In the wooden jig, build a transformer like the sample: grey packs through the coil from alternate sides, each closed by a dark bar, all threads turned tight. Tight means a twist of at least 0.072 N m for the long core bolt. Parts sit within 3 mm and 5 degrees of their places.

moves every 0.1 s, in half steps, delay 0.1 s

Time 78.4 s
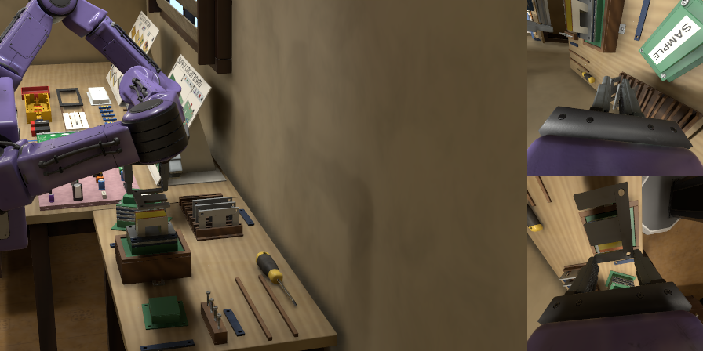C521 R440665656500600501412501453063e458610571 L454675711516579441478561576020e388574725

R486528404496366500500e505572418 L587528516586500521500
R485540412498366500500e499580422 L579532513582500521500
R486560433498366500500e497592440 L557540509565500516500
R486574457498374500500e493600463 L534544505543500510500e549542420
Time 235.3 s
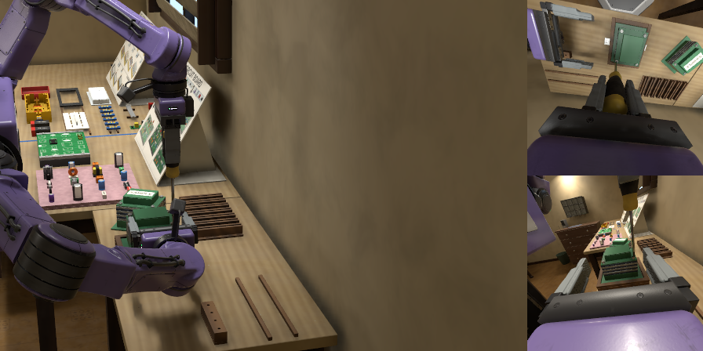C521 R450669633473500596596500527094e429633513 L455643650501600501494500600033e390566699

L496514500500624502500e539540562
L496514502500618504500
L498514502498584504500
hold
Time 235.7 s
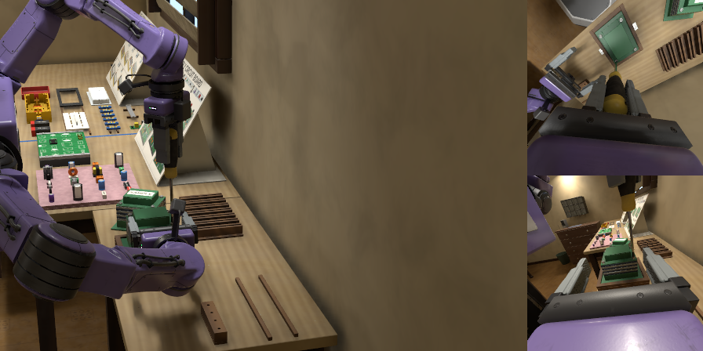C521 R450669633473500596596500527094e429633513 L454643650501600501560499580033e395571707

L500514502498516502500
L500514500
L500514500
L500512500
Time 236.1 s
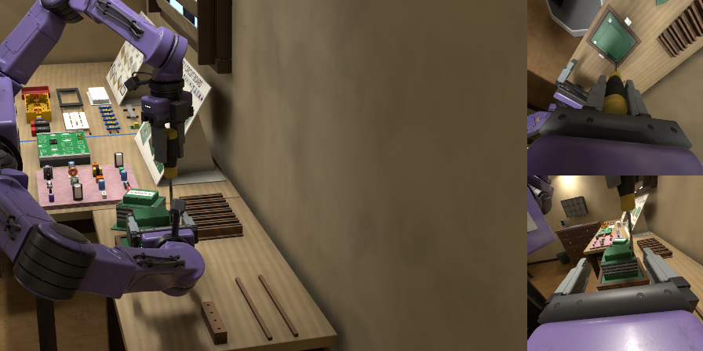C521 R450669633473500596596500527094e429633513 L454643650501600500569499573033e395572708

L500506500
L500498500500496502500
L504496502498456502500
L508496505498412502500e483476468
L510496505500380500500e474468454
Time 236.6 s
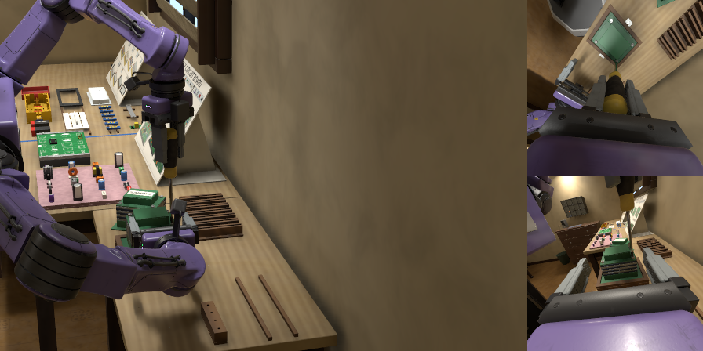C521 R450669633473500596596500527094e429633513 L454643651500600500558500582033e394570706

L508498503500370500500e471468445
L506498503500366500500e469470441
L506498503500364500500
L504500504500364500500
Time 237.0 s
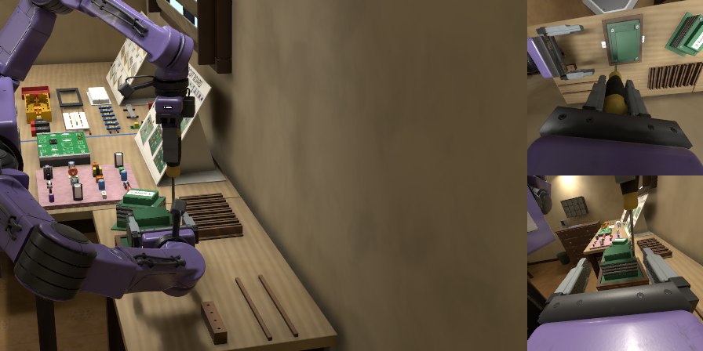C521 R450669633472500596596500528094e429633513 L456643651499600500482500598033e389565696

L504504504502372500500
L502510504500412500500e484492458
L502514502500456498500e496498482
L502514502500486498500
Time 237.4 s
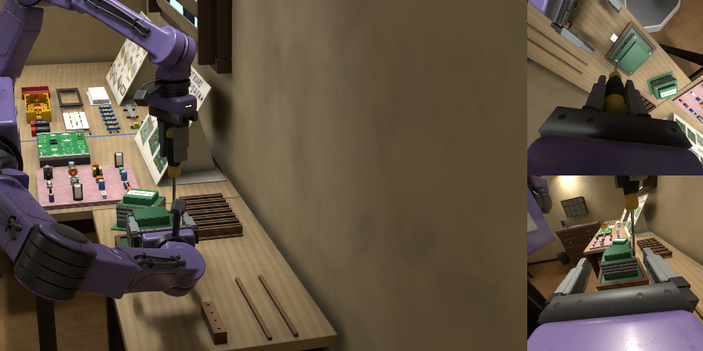C521 R450669633472500596596500528094e429633513 L456643652499600500424500565033e385562687

L502514502500500500500
L502514500500520500500
L502514498502546500500
L500514498500578500500
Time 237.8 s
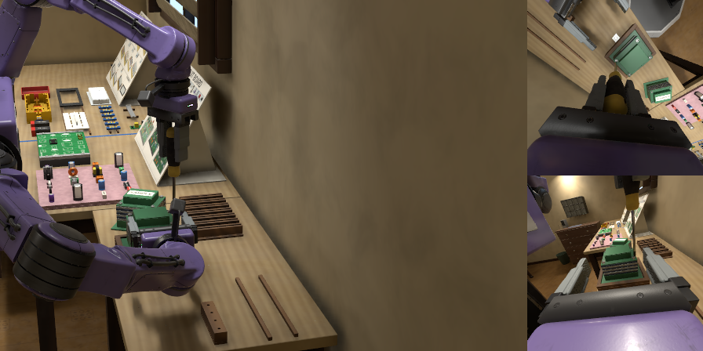C521 R450669633473500596596500527094e429633513 L456643652500600500426500567033e386563688

L498514498500602500500
L496514500500616500500e529520561
L496514500500622500500
L496514500500624502500
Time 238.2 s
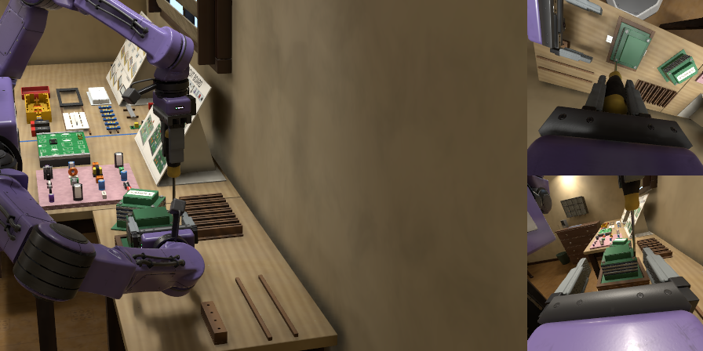C521 R450669633473500596596500527094e429633513 L456643651501600500476500597033e389565697

L496514502500624504500
L494514503500624504500e537538557
L494514503500618502500e535540555
L496514504500584502500
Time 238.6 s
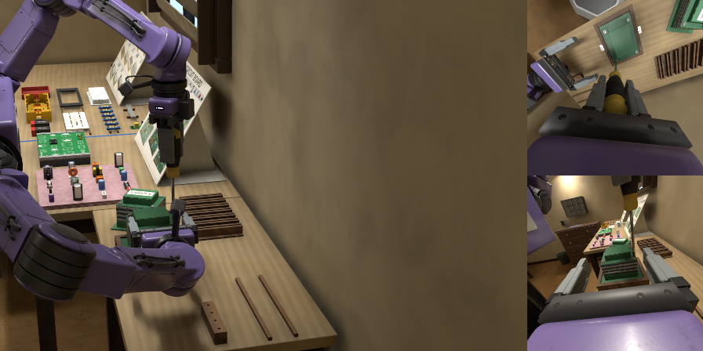C521 R450669633473500596596500527094e429633513 L455643650501600500547500588033e394570707

hold
L500514504502516504500
hold
hold
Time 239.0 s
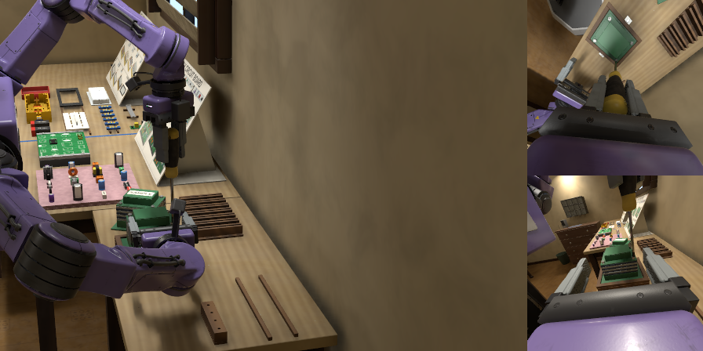C521 R450669633473500596596500527094e429633513 L455643651501600499569500573033e396572709

L498504504
L498498504502496502500
L496496500502458502500
L496496496502412502500
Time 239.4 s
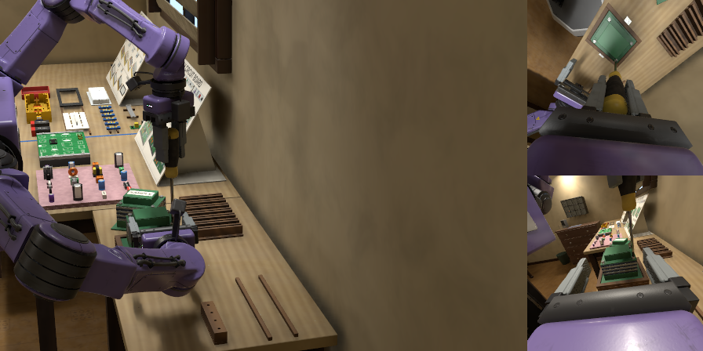C521 R450669633472500596596500528094e429633513 L454643651500600500567500574033e395571708

L498494496500380500500e468464451
L500496498500368500500
L504498502500366498500
L506500504500364500500e467474439
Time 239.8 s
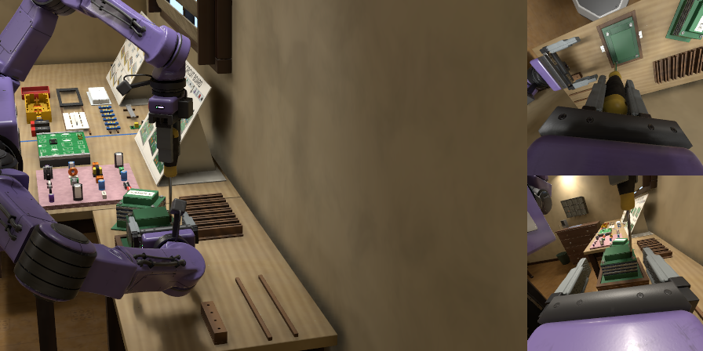C521 R450669633472500596596500528094e429633513 L454643650499600500503500600033e389565698

L506502504500364500500
L504504504500372500500
L504510502500412498500
L502514502500456498500
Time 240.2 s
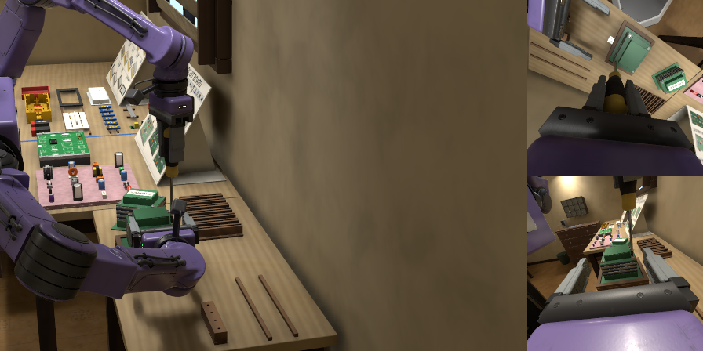C521 R450669633472500596596500528094e429633513 L455643651500600500430500572033e384562687

L500512502500486500500
L500510500500500500500
L500510498500522500500
L500510498500546500500e516508527
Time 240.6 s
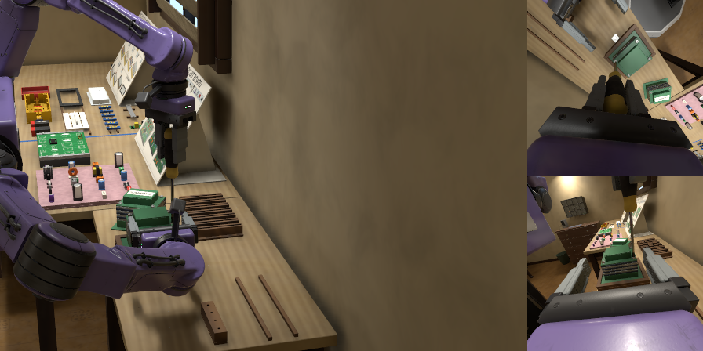C521 R450669633473500596596500527094e429633513 L455644651500600500423500563033e384562686

L498510498500576502500
L498510498498600502500
L496508498498616502500
L494508497498622502500e535526563
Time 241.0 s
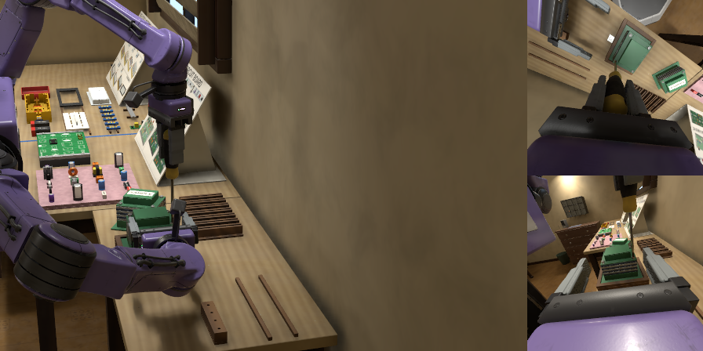C521 R450669633473500596596500527094e429633513 L455644651501600501459499591033e387564694

L494508497498624502500e537530565
L494508497498624504500e537534563
L494508499498624504500e537538559
L494508499498618504500e533540555
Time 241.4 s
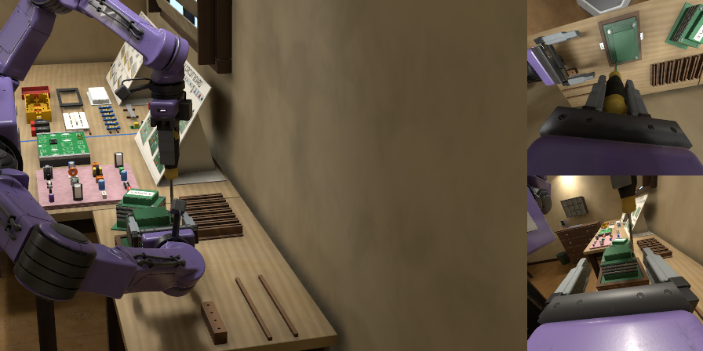C521 R450669633473500596596500527094e429633513 L454644651501600501530498595033e392568704

L494508499498584504500
hold
hold
hold
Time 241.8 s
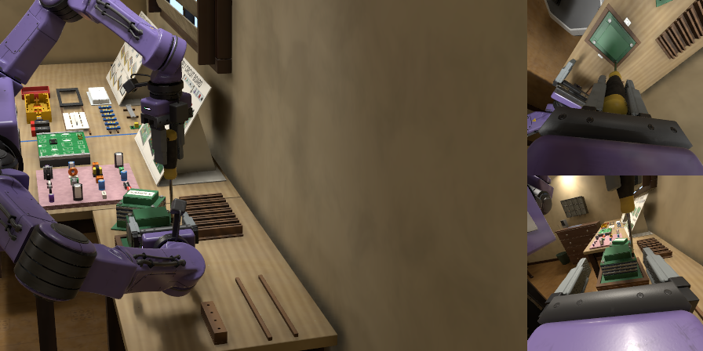C521 R450669633473500596596500527094e429633513 L454644651502600501568498573033e395572708

hold
L496498500
L496490498498496504500
L496490496498456504500
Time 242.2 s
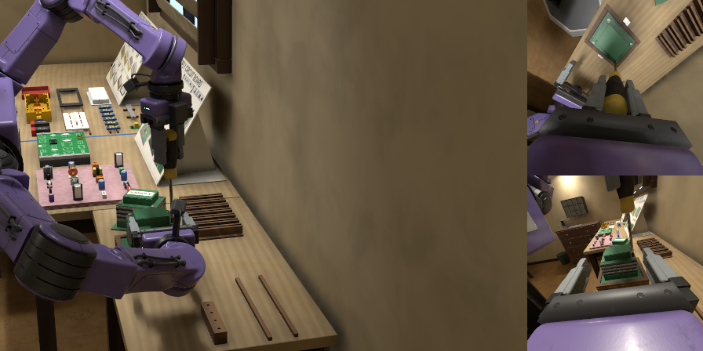C521 R450669633473500596596500527094e429633513 L454644651502600501568498573033e394571708

L496490496498412504500e481474466
L500496496498380500500e472466451
L504498498500368500500
L508500503500366500500
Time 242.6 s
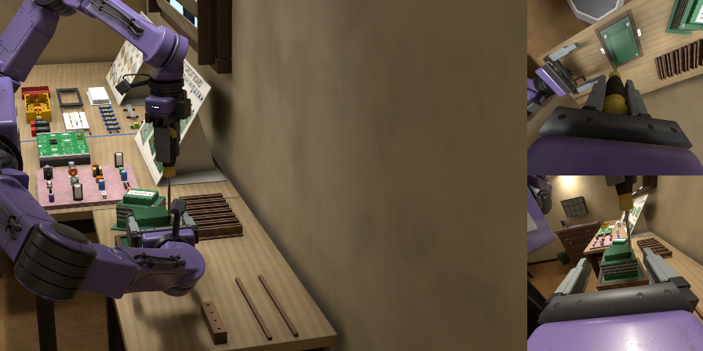C521 R450669633472500596596500528094e429633513 L454643650500600500513500599033e390566700

L508498505500366500500e467474439
L506500504500366498500e469480439
L504502504500372498500e476486450
L502510504500410500500e488494473
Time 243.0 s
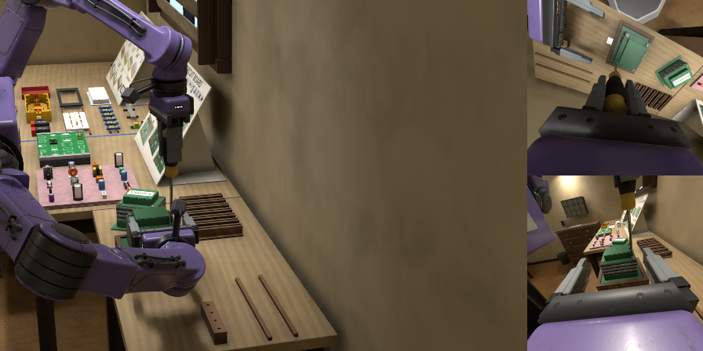C521 R450669633472500596596500528094e429633513 L455643651500600500437500577033e385562690

L500514502500454500500e502502496
hold
L500514502500502500500
L500514502500522502500
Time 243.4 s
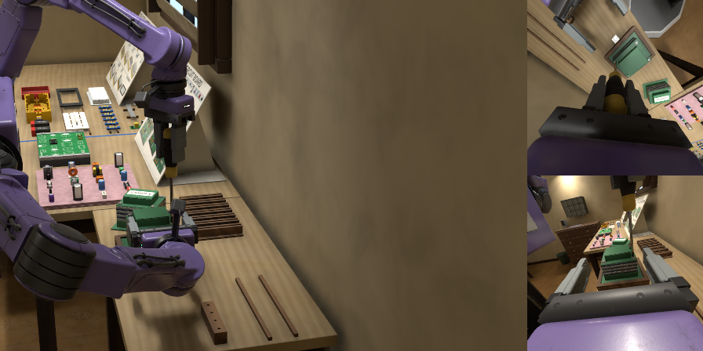C521 R450669633473500596596500527094e429633513 L455643651501600500422501563033e385562689

L500514500500546502500
L498514498502576500500
L498514498500602500500
L496514498500616502500e533526559
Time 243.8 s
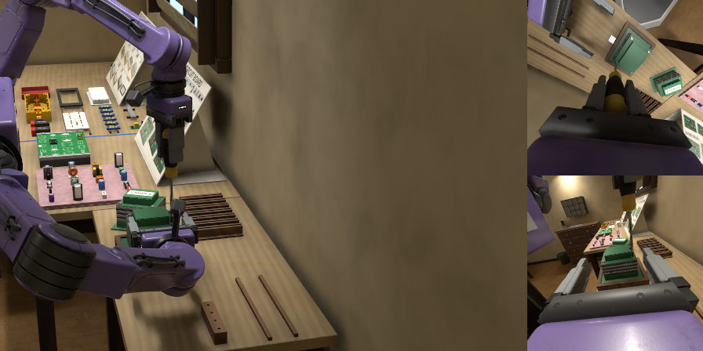C521 R450669633473500596596500527094e429633513 L454643651501600501444500583033e386563692

L496514498498622502500e539532564
L496514498498624504500e539534564
L496512498498624504500
L494512497498624504500
